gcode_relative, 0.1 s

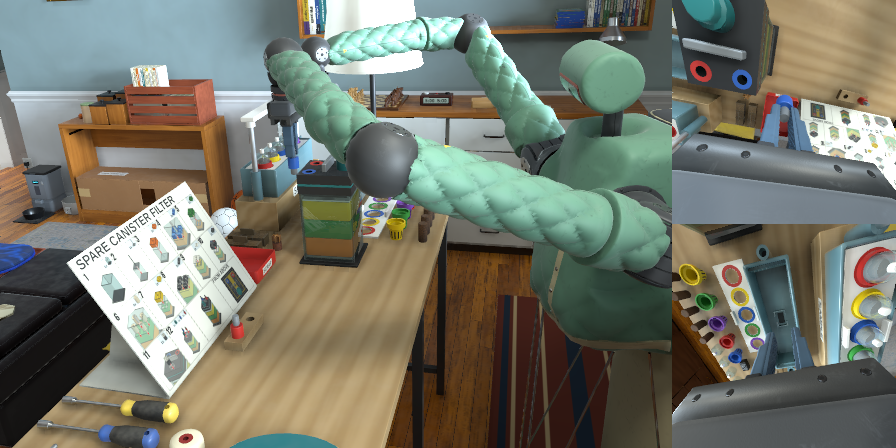R 646 -536 276, 0 0 -100, 95 -31 0, 22. L 726 -178 317, 0 0 -100, 33 94 0, 13. Base. Camera 699 1214 717, -4 -92 -39, -100 7 -5

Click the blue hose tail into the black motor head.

T2 G91 G1 X-7.5 Y-15.6 Z5.6 A0.0 B0.0 C0.0 S0.2
